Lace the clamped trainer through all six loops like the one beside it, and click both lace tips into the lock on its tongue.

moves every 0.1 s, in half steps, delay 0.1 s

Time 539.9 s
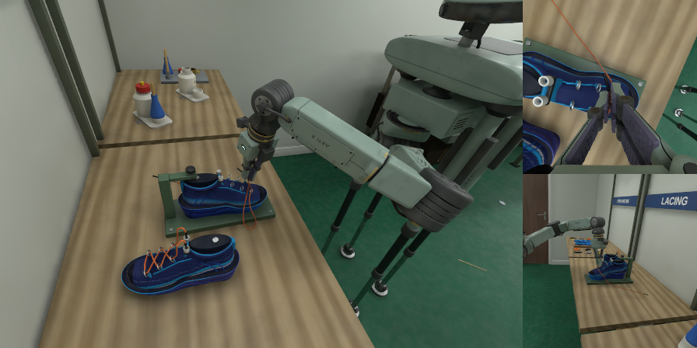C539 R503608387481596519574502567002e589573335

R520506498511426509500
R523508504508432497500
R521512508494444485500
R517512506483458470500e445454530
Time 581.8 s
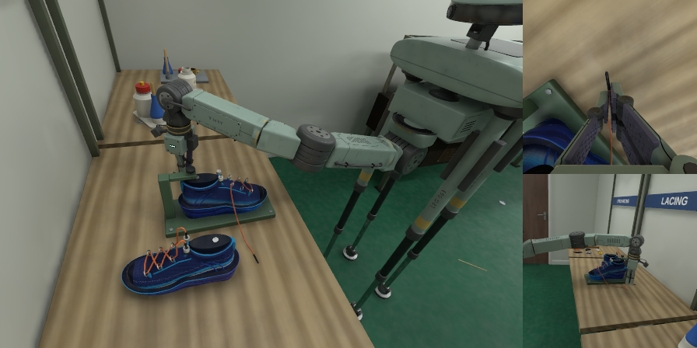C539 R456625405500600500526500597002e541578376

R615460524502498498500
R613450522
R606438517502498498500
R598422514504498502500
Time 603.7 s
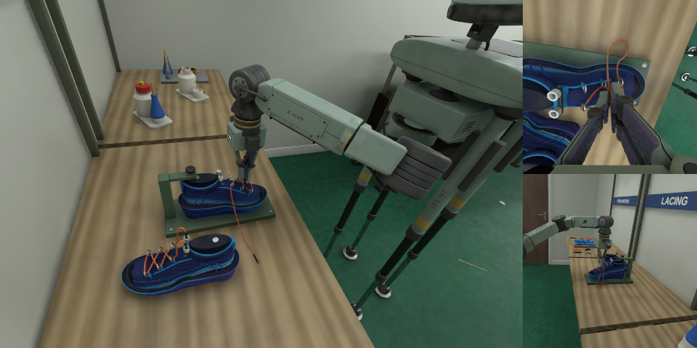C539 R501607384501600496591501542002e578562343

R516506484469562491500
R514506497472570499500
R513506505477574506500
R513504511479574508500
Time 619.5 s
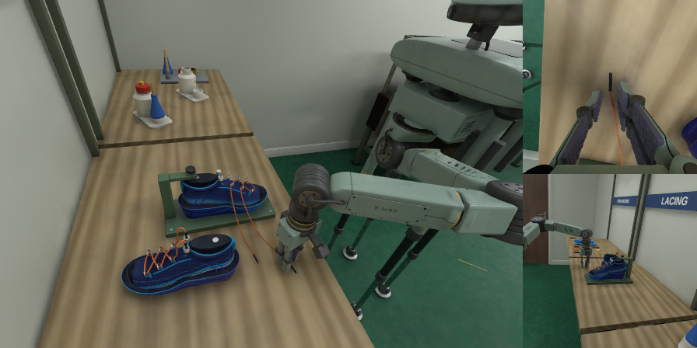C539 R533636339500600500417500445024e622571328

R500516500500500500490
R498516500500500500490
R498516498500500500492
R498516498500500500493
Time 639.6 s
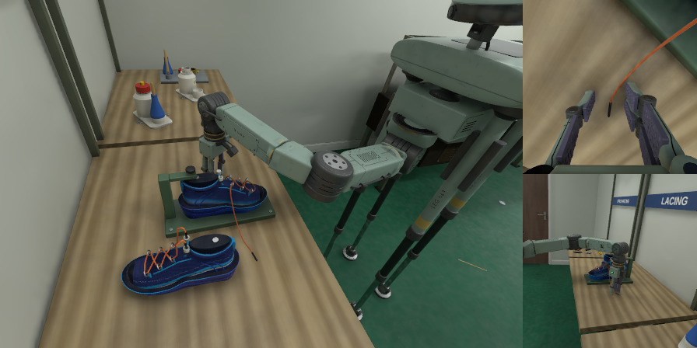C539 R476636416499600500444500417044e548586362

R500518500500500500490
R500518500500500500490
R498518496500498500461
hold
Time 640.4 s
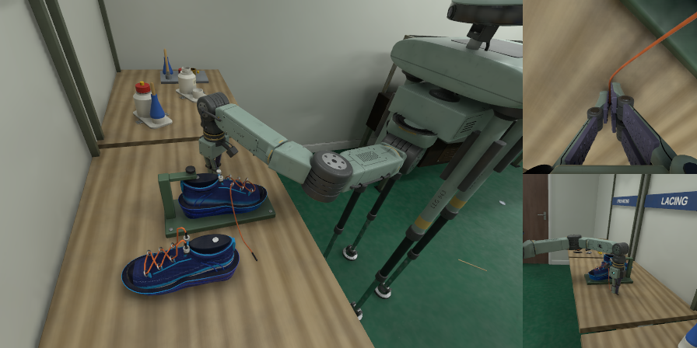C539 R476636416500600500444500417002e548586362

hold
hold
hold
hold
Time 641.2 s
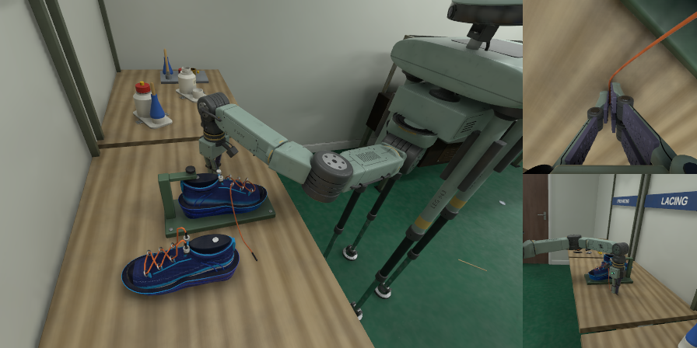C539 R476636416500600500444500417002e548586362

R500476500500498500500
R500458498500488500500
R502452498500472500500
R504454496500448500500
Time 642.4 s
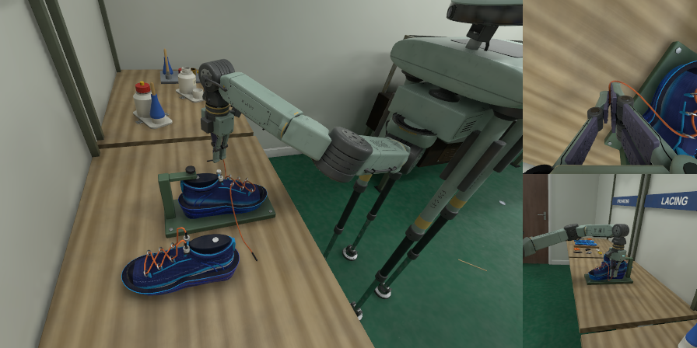C539 R479612411500600500579500438002e552570362

R515466488500406500500
R517466490500406500500
R519466488502406500500
R519468486502404500500
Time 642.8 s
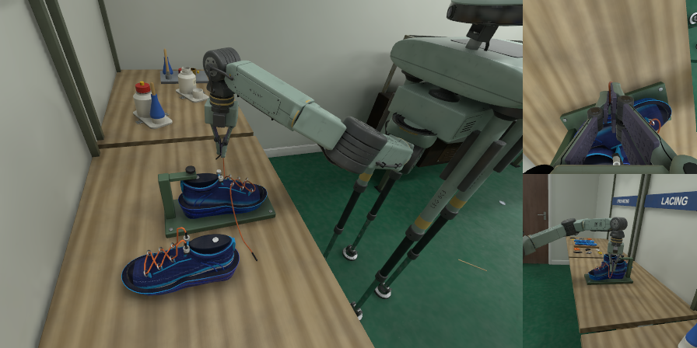C539 R483604409500600500600500504002e557563361

R519470486500406498500
R519472486500408498500e515486492
R519472486500410500500e513494489
R516474482500412500500e517486490
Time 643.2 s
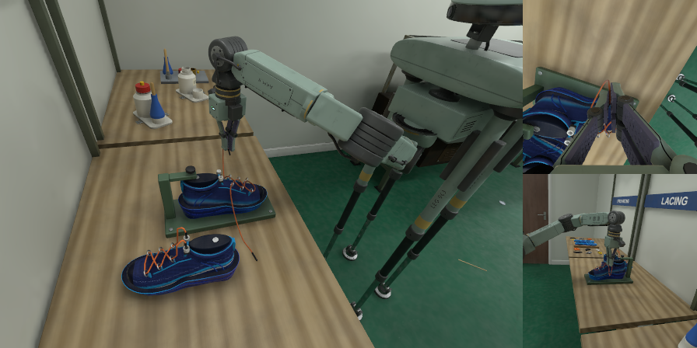C539 R487598406500600500574500567002e561557360

R514474482500416500500e513492491
R512476481498416504500e517494488
R510478479497416508500e518500484
R510476477496416519500e530494477
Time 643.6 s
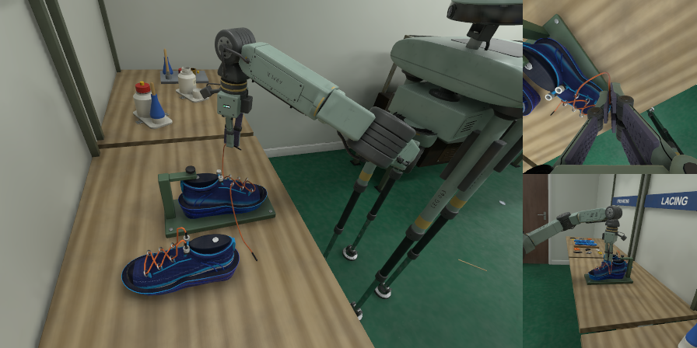C539 R490592402497600499520502598002e565555357

R509476475493416531500e535500468
R509480473492426539500e534510464
R505484475492438543500e539508466
R504490477488460543500e533512468
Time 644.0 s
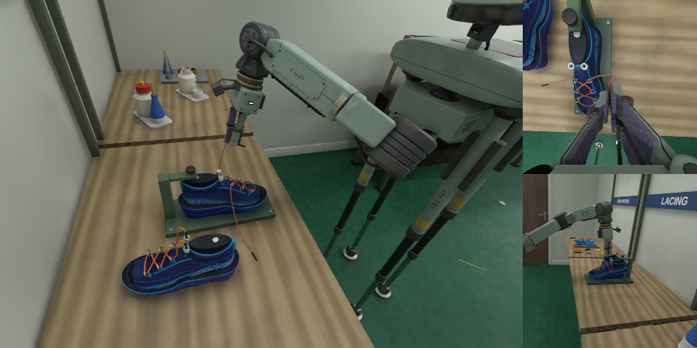C539 R492588396477597488463503593002e572556351

R504492479484482542500e531516469
R500498480480494540500e535508472
R496502480478498541500e530514475
R496502480475500545500e523528473
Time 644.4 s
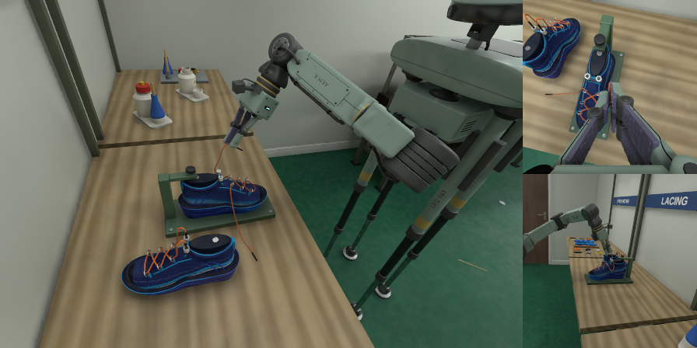C539 R492586392451582472450500586002e579558344

R494502481475500545500e524522475
R492502481473500545500
R492502481475498547500e531488491
R488506477487492552500e525498489
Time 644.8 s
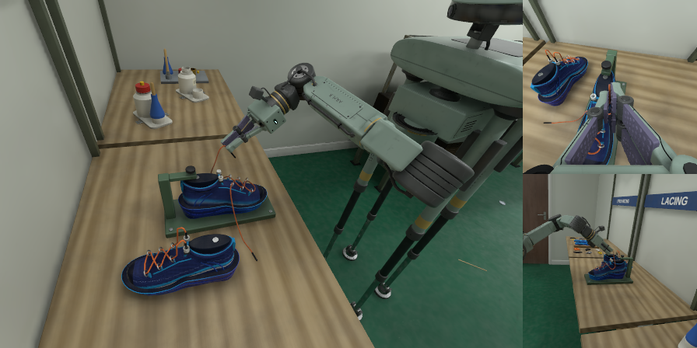C539 R491587388427554458450500586002e585562339

R485510473500488556500
R483514476512488557500
R486518479520488552500
R491520489515492533500
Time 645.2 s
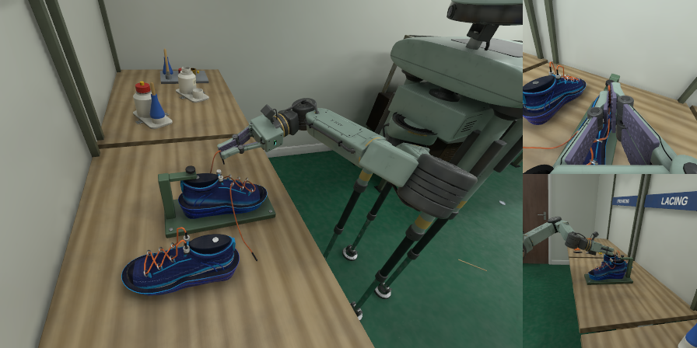C539 R488590382416523452447476581002e588566336

R496518496
hold
hold
R500500498
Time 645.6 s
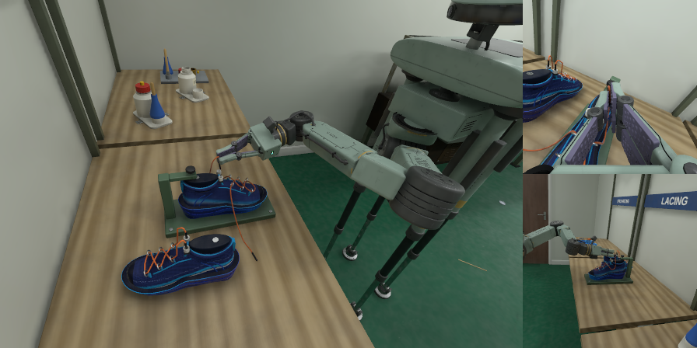C539 R487593382415517451448468579002e585572335

hold
hold
hold
hold
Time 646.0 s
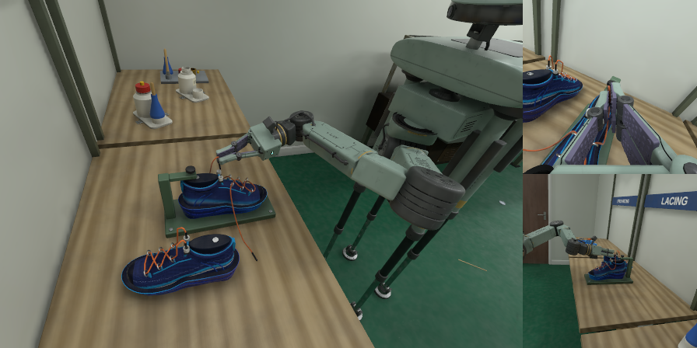C539 R487593381415518451448468579002e586572335

hold
hold
hold
hold
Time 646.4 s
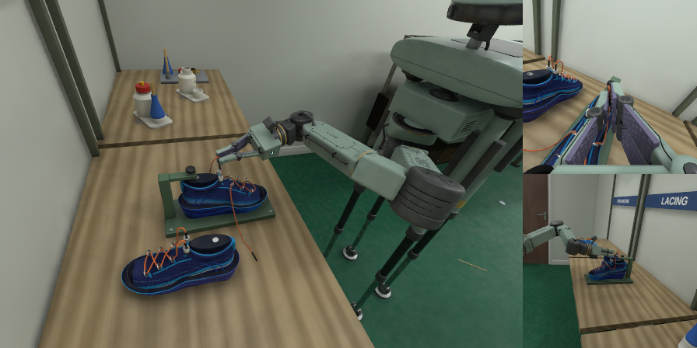C539 R487593381415518451448468579002e586572335

hold
hold
hold
hold
hold
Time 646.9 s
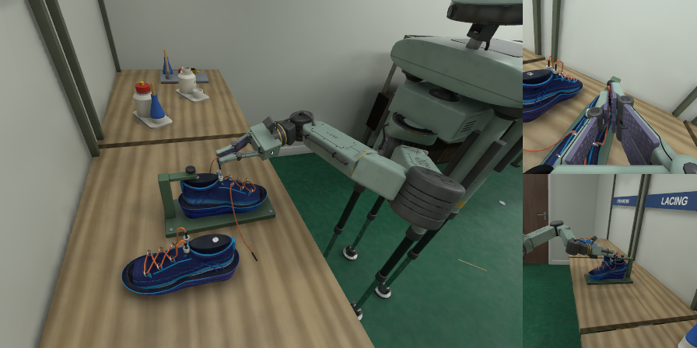C539 R487593381415518451448468579002e586572335

hold
hold
hold
hold
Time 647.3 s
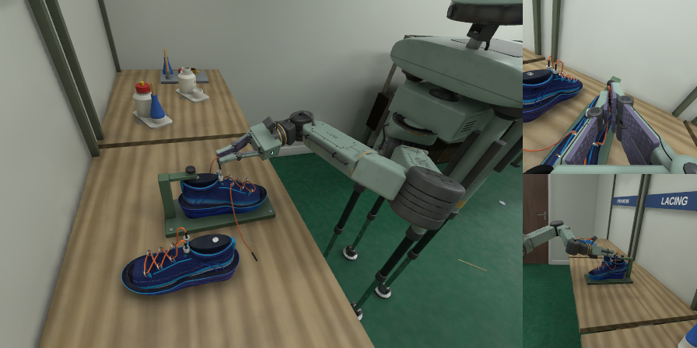C539 R487593381415518451448468579002e586572335

hold
hold
hold
hold
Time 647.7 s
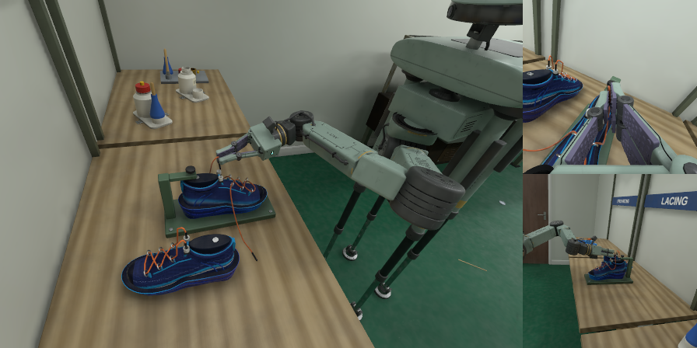C539 R487593381415518451448468579002e586572335

hold
hold
hold
hold
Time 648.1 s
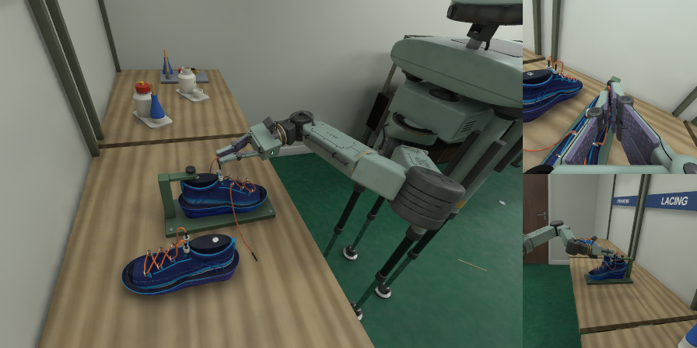C539 R487593381415518451448468579002e586572335

hold
hold
hold
hold
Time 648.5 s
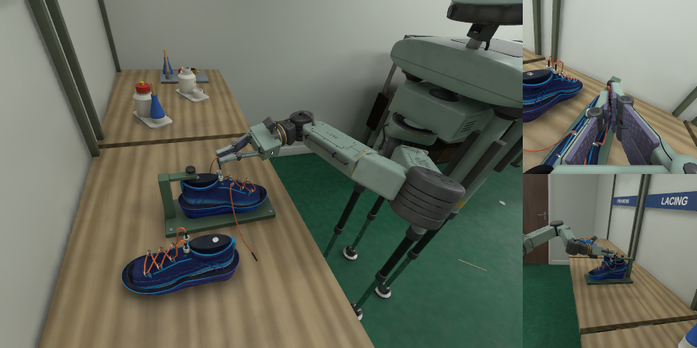C539 R487593381415518451448468579002e586572335

hold
hold
hold
R496504502
R494508503
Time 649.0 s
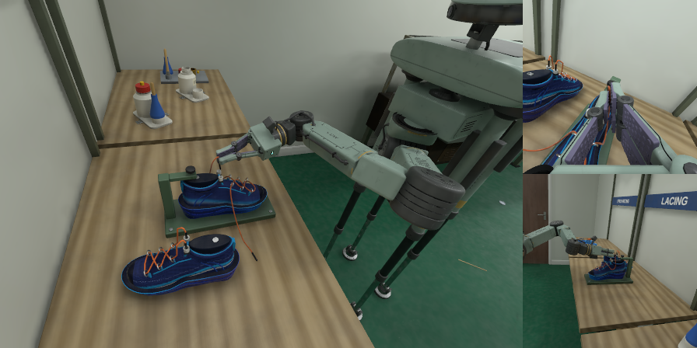C539 R487593381415518451448468579002e586572335

R494510501
R498508500
R502508500
R504510502
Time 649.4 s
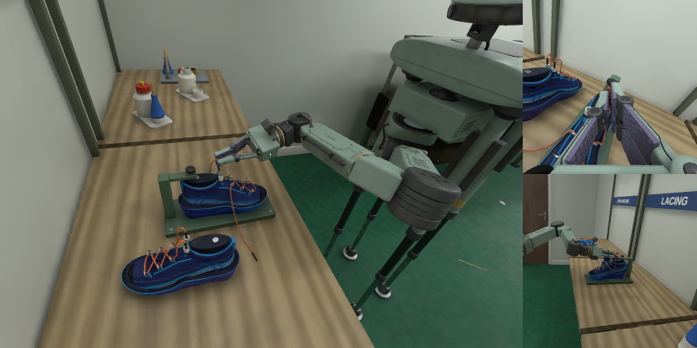C539 R486594382415517450448468579002e584573335

R504512502
R504516502
R502520502502500498500
R500524504
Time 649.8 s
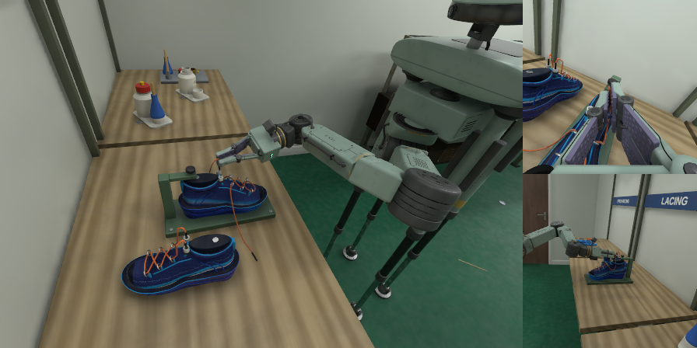C539 R487594381415516450448468579002e585573335

hold
hold
hold
hold
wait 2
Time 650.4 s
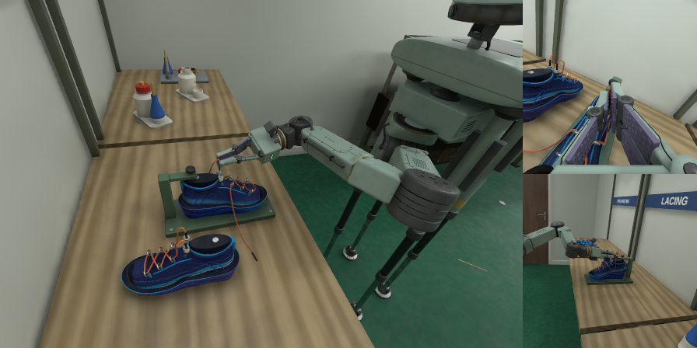C539 R487594381415514449448467579002e584574335

hold
hold
hold
hold
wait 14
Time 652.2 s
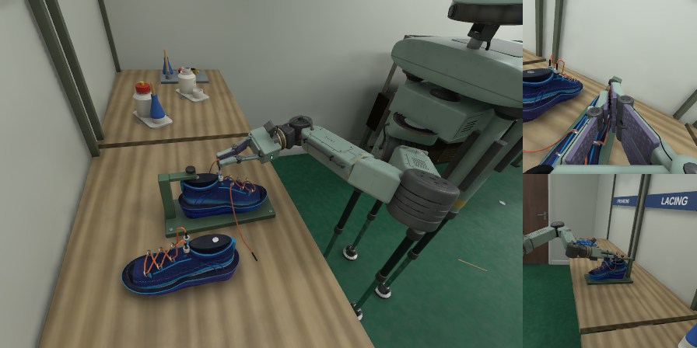C539 R487594381415514449448467579002e584574335

hold
hold
hold
hold
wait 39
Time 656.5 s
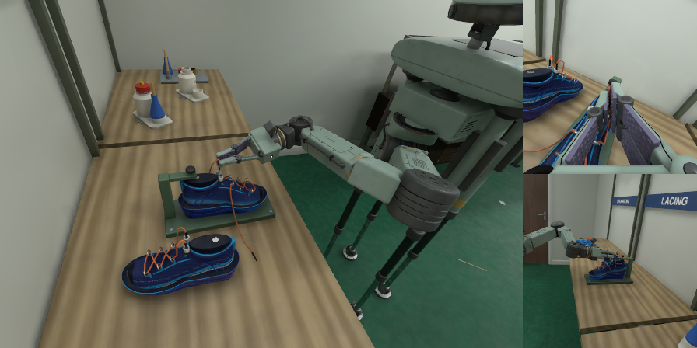C539 R487594381415514449448467579002e584574335

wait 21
R499518506
R499512506
R499506506e504492500
R500502504
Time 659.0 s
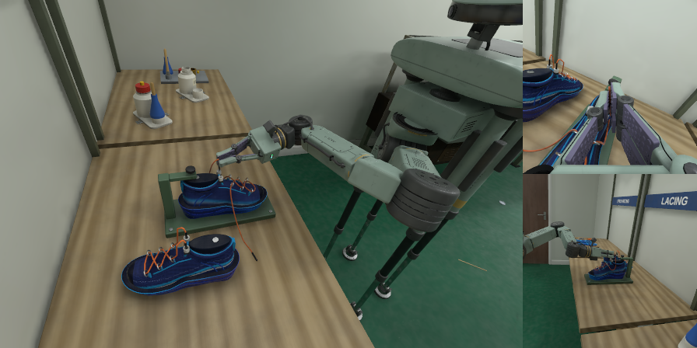C539 R487594381415515450448467579002e584574335

R500498502
R500494500
R500494500
R500496500
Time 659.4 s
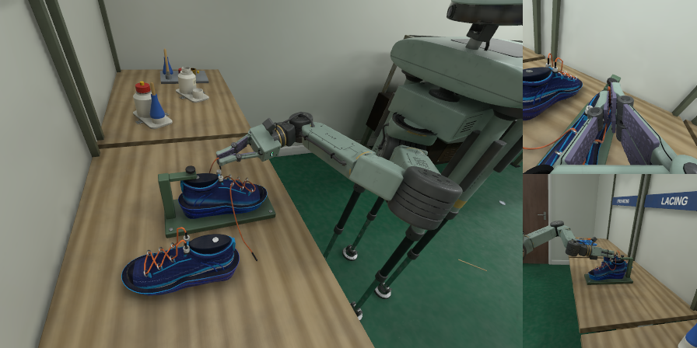C539 R487594382415517450448468579002e585572335

hold
hold
hold
hold
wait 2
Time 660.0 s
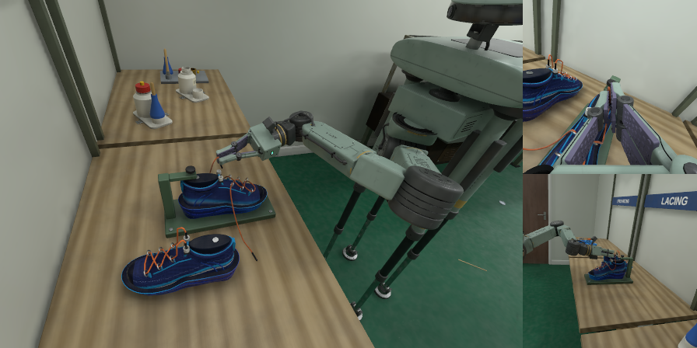C539 R487593382415517450447468579001e585572335

hold
hold
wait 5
R496502498491500507500
R492502497483500512500
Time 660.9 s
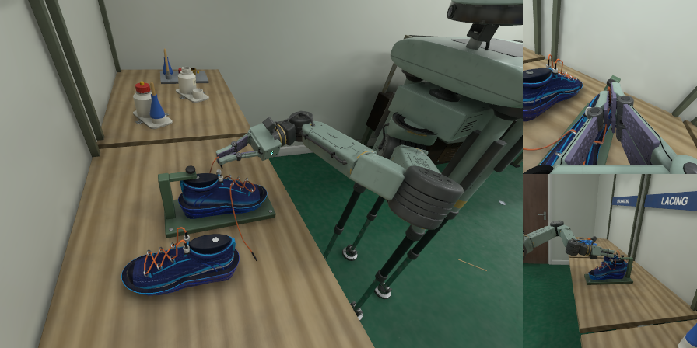C539 R487593382415517450448468579001e585572335

R494504499487500509500
R496504500
R500504500
R500502500
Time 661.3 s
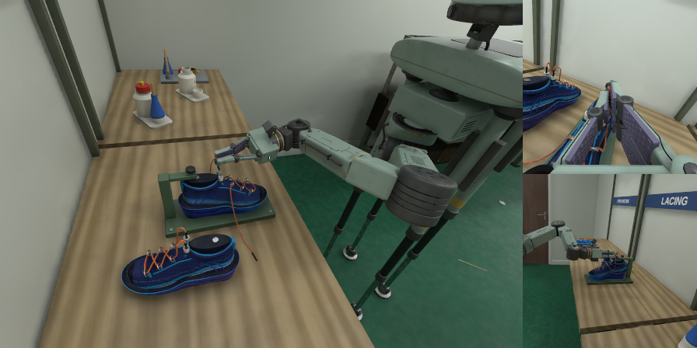C539 R485594381414508449449471581001e583572336

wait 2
R500502500
R500504500
R500506500
R500506500
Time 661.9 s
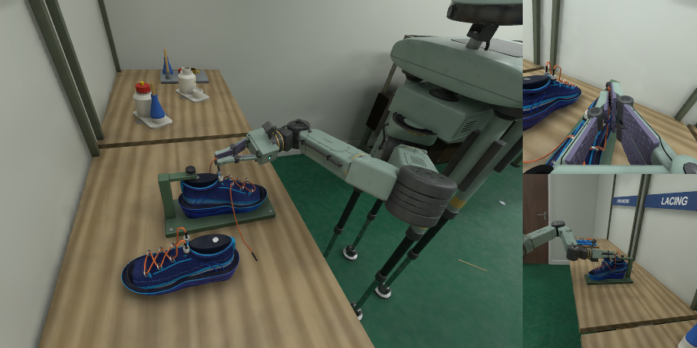C539 R485594381414508449449471581001e583572336

R500506500
R502506502
R506504501
R506504501
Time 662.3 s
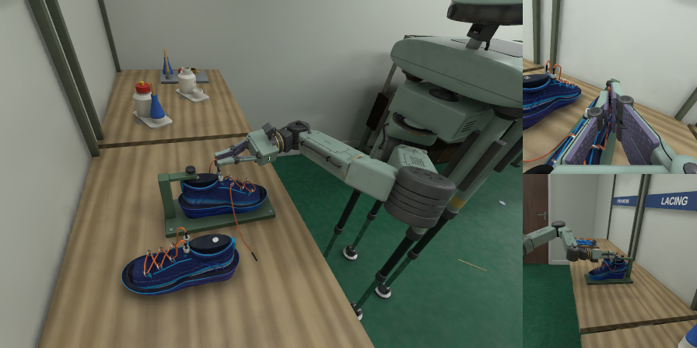C539 R486595382414508449449471581002e583573336

R496502498
hold
hold
hold
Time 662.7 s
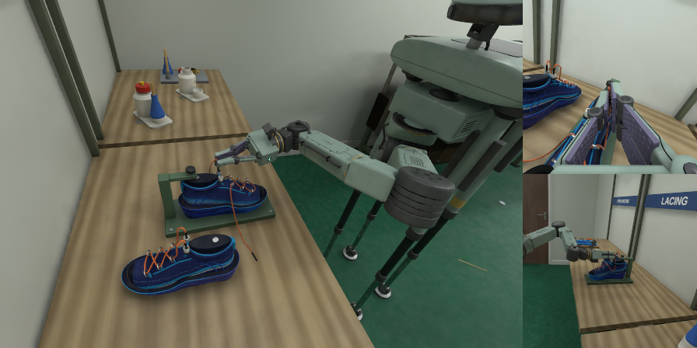C539 R485595381414508449449471581002e583573336

hold
hold
R504502500
R506502501
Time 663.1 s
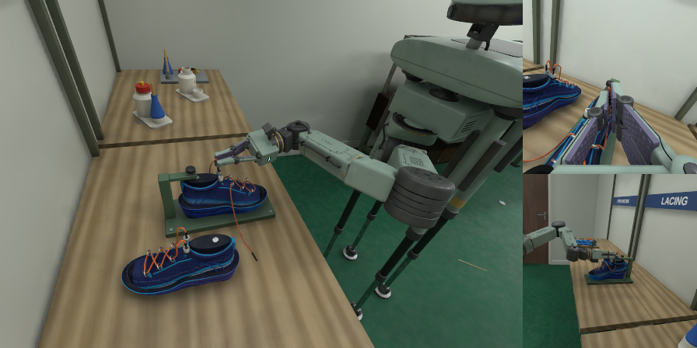C539 R485595382414508449449471581002e583573336

R506504501
R504504502
R504506502
R502510502e500496500
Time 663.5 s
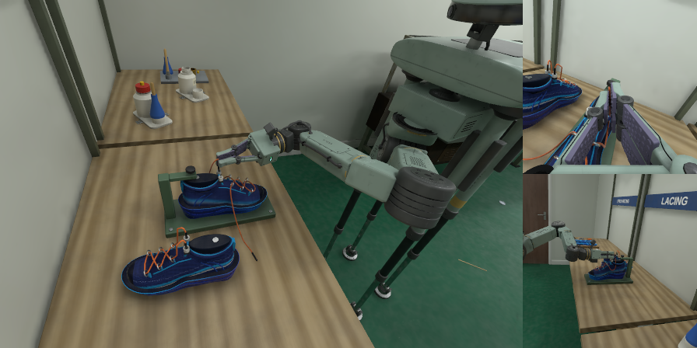C539 R486595382414508449449471581002e583573336

R500514500e498488504
R498514500e499484506
R500514500e500492504
R500510500500500498500
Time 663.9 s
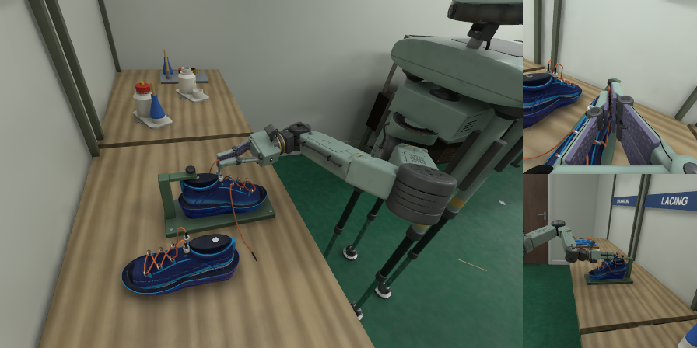C539 R487596382414507449449471581002e583571337

hold
hold
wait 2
R500504500
R500502500
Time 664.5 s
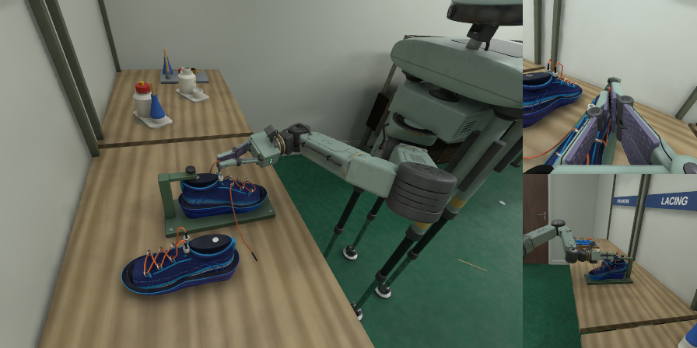C539 R487597382414507449449472581002e583570337

R500500500
R500498500
hold
hold
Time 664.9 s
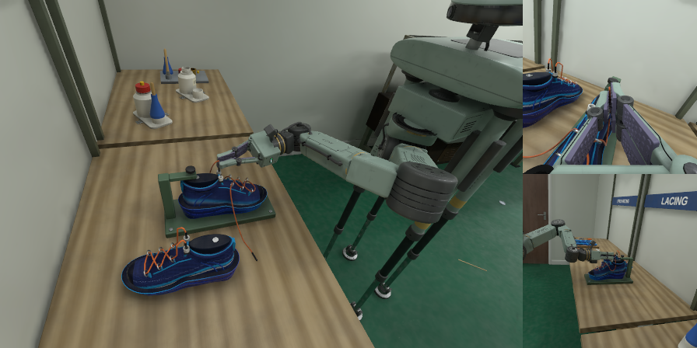C539 R487596382414508449449472581001e583570337

hold
hold
hold
R500502500500500500510
R502502502
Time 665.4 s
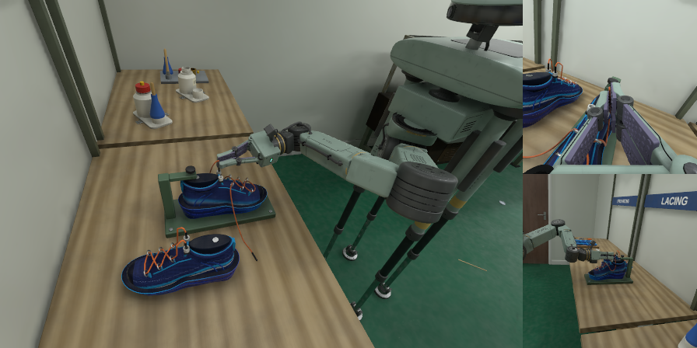C539 R487596382414508449449472581001e583570337

R509500505
R519496510
R532490517
R541486524500500500505
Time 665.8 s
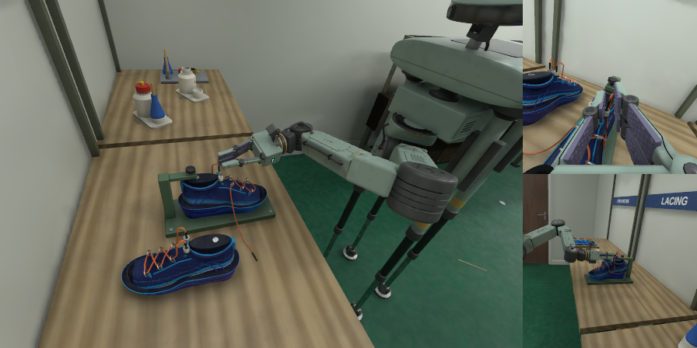C539 R489596383414508449449472581012e583570337

R538480520502500496500
R531478511503500490500
R524478497503502474500e535478492
R523480488506504457500e553474486
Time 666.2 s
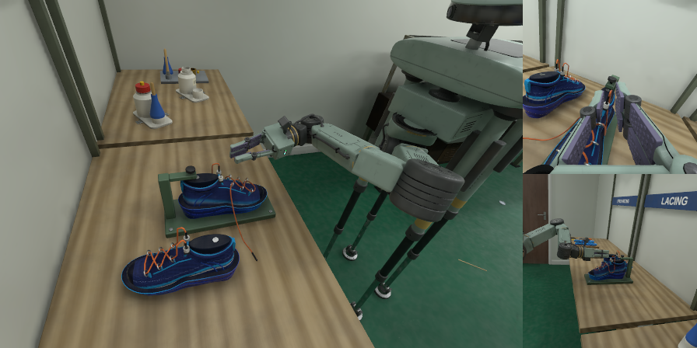C539 R497592387414512450448473581017e585568336

R526482477510506443500
R527486471513508436500
R525490469513514434500
R523494469515518432507
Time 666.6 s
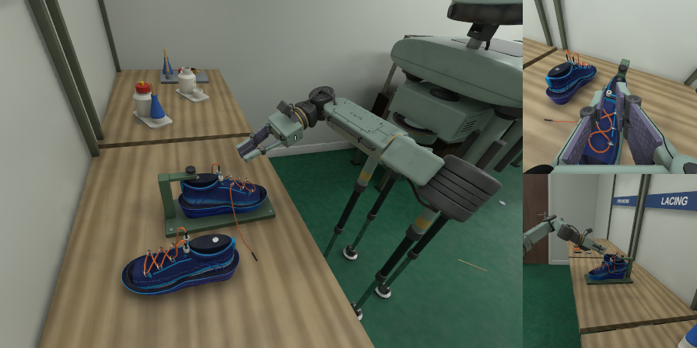C539 R502588382424546455444488582017e597564334

R519500470516518438500
R515506466516518440500
R506512461518522438500e472512503
R500518458522522439500e456516507
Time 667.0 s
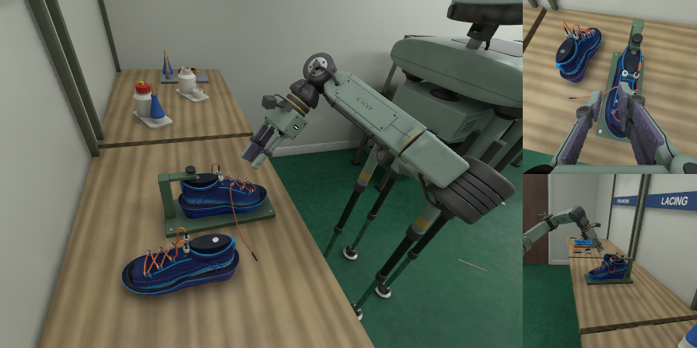C539 R506588375450581471454503589024e600564333

R495522454522524441500e451514511
R495522452521528448500e454500517
R497524452516534458500e473496513
R499528448511540471500e487490509
